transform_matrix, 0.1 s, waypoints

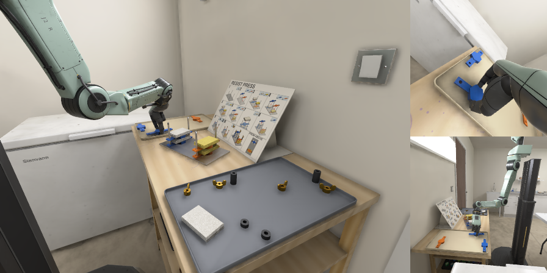R 435 398 28, 11 2 -99, -14 99 0, 25, tips 19 26 148, 19 87 150, 8 52 78, -13 49 71. Base. Camera 247 -593 373, 39 84 -37, 90 -42 -2
matrix: -0.985 -0.135 0.105 0.435 -0.134 0.991 0.016 0.398 -0.106 0.002 -0.994 0.028; gripper: 0.025; thumb: 0.019 0.026 0.148; index: 0.019 0.087 0.150; middle: 0.008 0.052 0.078; ring: -0.013 0.049 0.071
base: 0.000 0.000 0.000

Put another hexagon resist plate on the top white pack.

matrix: -0.986 -0.131 0.105 0.440 -0.130 0.991 0.015 0.380 -0.106 0.001 -0.994 0.090; gripper: 0.010; thumb: 0.021 0.052 0.141; index: 0.023 0.061 0.143; middle: 0.008 0.054 0.075; ring: -0.013 0.051 0.067
base: 0.000 0.000 -0.001
